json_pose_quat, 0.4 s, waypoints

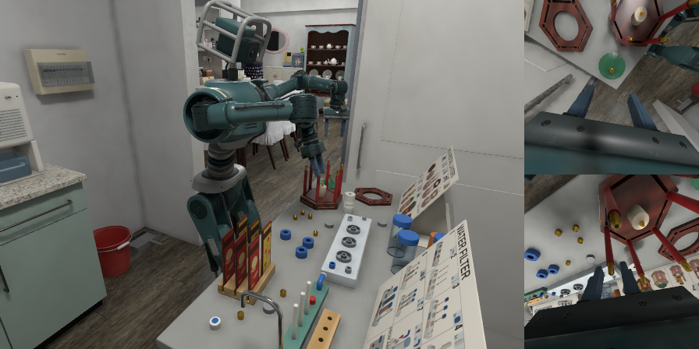R 375 76 987, 39 -13 -91, 32 95 0, 30. L 378 330 1088, -1 2 -100, -97 -25 0, 60. Base. Camera 592 -1092 1436, -35 86 -37, 93 38 1
{"right": {"position": [0.375, 0.076, 0.987], "rotation": [0.206, 0.158, 0.965, -0.033], "gripper": 0.030}, "left": {"position": [0.378, 0.330, 1.088], "rotation": [0.007, -0.791, 0.612, 0.009], "gripper": 0.060}, "base": [0.000, 0.000, 0.000]}

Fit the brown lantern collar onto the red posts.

{"right": {"position": [0.381, 0.043, 1.043], "rotation": [0.180, 0.158, 0.970, -0.029], "gripper": 0.033}, "left": {"position": [0.437, 0.298, 1.016], "rotation": [0.023, -0.859, 0.511, 0.036]}}
